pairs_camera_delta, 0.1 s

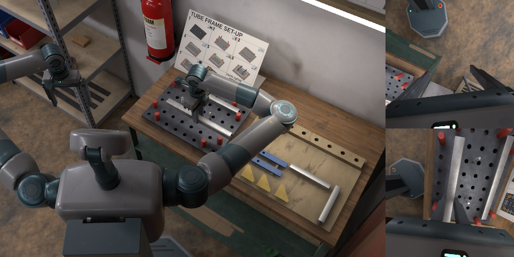R 23 -46 1704, 3 57 82, 58 -68 45, 25. L -485 -106 1627, 2 57 82, -100 3 1, 128. Base. Camera 1510, -2 -56 -82

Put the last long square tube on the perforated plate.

R: position x=-56 y=+0 z=+27 rotation rx=+0.2 ry=-0.3 rz=+0.0 grip=-24 | L: position x=+0 y=+0 z=+0 rotation rx=+0.1 ry=+0.1 rz=+0.0 | base forward=+0 left=+0 turn_left=+0.0
